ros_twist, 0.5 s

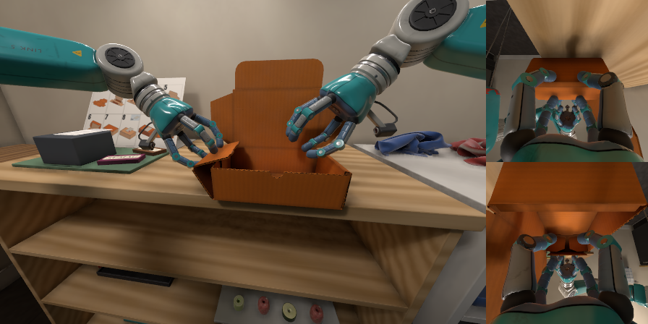R 477 -76 97, 3 66 -75, -68 57 47, 46, tips 0 -30 123, 30 0 123, 0 30 123, -30 0 123. L 484 106 69, -4 -72 -69, 73 45 -51, 46, tips 0 30 123, 30 0 123, 0 -30 123, -30 0 123. Base. Camera 171 8 162, 94 8 -33, 9 -100 0

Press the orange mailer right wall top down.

right_twist: {linear: {x: -0.008, y: -0.081, z: -0.049}, angular: {x: 0.13, y: -0.02, z: -0.01}}
right_gripper: {position: 0.046}
right_thumb: {thumb_x: 0.000, thumb_y: 0.000, thumb_z: 0.000}
right_index: {index_x: 0.000, index_y: 0.000, index_z: 0.000}
right_middle: {middle_x: 0.000, middle_y: 0.000, middle_z: 0.000}
right_ring: {ring_x: 0.000, ring_y: 0.000, ring_z: 0.000}
left_twist: {linear: {x: 0.000, y: 0.000, z: -0.003}, angular: {x: 0.02, y: 0.00, z: 0.00}}
left_gripper: {position: 0.046}
left_thumb: {thumb_x: 0.000, thumb_y: 0.000, thumb_z: 0.000}
left_index: {index_x: 0.000, index_y: 0.000, index_z: 0.000}
left_middle: {middle_x: 0.000, middle_y: 0.000, middle_z: 0.000}
left_ring: {ring_x: 0.000, ring_y: 0.000, ring_z: 0.000}
cmd_vel: {linear: {x: 0.000, y: 0.000}, angular: {z: 0.000}}
